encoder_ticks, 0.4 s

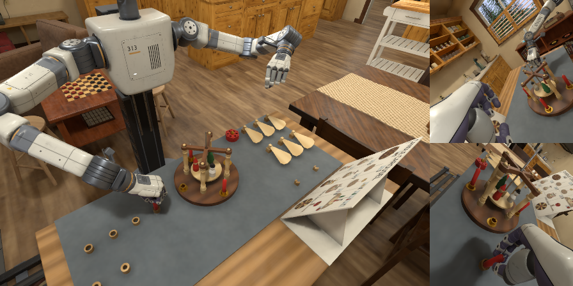R joints 88 56 -106 91 120 -46 -56, 548 -227 81, 0 0 -100, 26 97 0, 6, tips 15 35 124, 24 57 126, 6 54 124, -10 40 61, -21 39 56. L joints 36 65 -13 102 113 -70 -40, 517 295 290, 19 -36 -91, -43 81 -41, 18, tips 17 -24 107, 17 -70 108, 7 -44 74, -10 -40 66, -21 -39 59. Torso joints 708. Base. Camera 1019 -356 746, -57 46 -68, 61 79 2
3047,2681,839,3086,3415,1523,1411,6,15,35,124,24,57,126,6,54,124,-10,40,61,-21,39,56,2457,2788,1898,3213,3335,1249,1597,18,17,-24,107,17,-70,108,7,-44,74,-10,-40,66,-21,-39,59,708,0,0,2048

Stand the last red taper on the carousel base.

3077,2685,829,3095,3423,1510,1421,0,16,41,123,23,51,124,6,52,124,-10,41,60,-20,40,55,2458,2792,1893,3214,3338,1254,1595,18,17,-24,107,16,-70,107,7,-44,73,-10,-40,66,-21,-39,59,709,0,0,2048
